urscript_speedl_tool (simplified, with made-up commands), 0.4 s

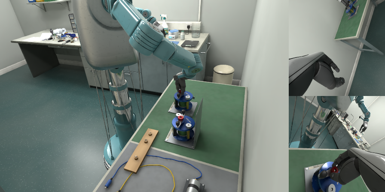R 148 538 875, 0 100 1, -21 0 98, 15, tips 14 32 124, 24 61 125, 6 62 125. L 103 446 1567, 24 94 24, -70 0 72, 11, tips 16 -28 124, 16 -65 125, 6 -43 74. Base. Camera 656, -5 53 84, 100 9 0

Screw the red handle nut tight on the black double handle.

right: speedl(in_tool([0.000, 0.000, 0.000, 0.00, 0.01, -0.18]), a=5)
right: rq_move(210)
right: set_thumb([-0.009, -0.064, 0.025])
right: set_index([0.005, 0.028, 0.008])
right: set_middle([0.001, 0.033, 0.012])
left: speedl(in_tool([0.000, 0.000, 0.000, 0.00, 0.00, 0.00]), a=5)
left: rq_move(226)
left: set_thumb([0.000, 0.000, 0.000])
left: set_index([0.000, 0.000, 0.000])
left: set_middle([0.000, 0.000, 0.000])
set_base([0.000, 0.000, 0.000])
